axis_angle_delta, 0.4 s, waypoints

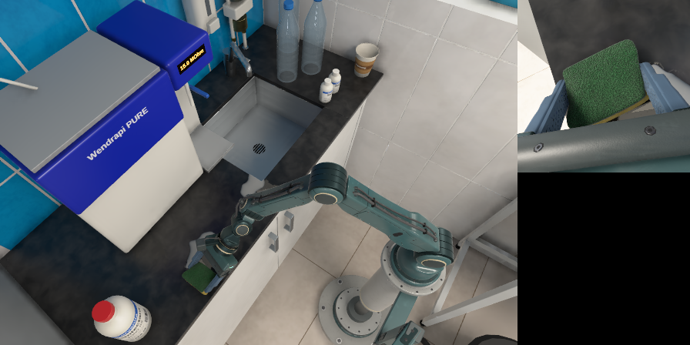R 479 395 919, 20 74 -64, 97 -26 0, 78. Camera 148 461 1905, 35 -39 -85, -80 -60 -6

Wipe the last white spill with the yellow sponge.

position: 4.1 3.8 -0.2; rotation: 0.26 0.96 -0.08 0.1; gripper: 7.6
